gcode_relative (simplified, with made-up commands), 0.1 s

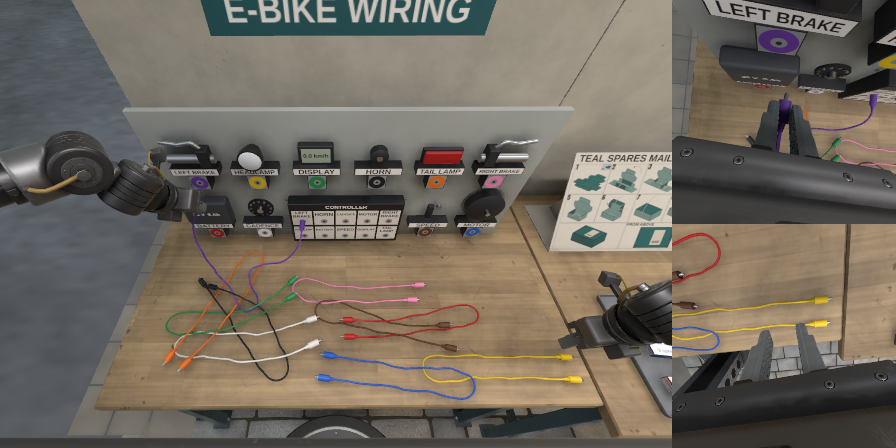R 324 -490 955, 10 1 -99, 10 -99 0, 28. L 607 331 1053, 54 -9 -84, -12 -99 3, 14. Base. Head 0 52. Camera 125 1 1595, 62 0 -78, 0 -100 0

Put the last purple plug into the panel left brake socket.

T2 G91 G1 X7.7 Y1.9 Z3.3 A-0.6 B-0.2 C1.1 S0.0
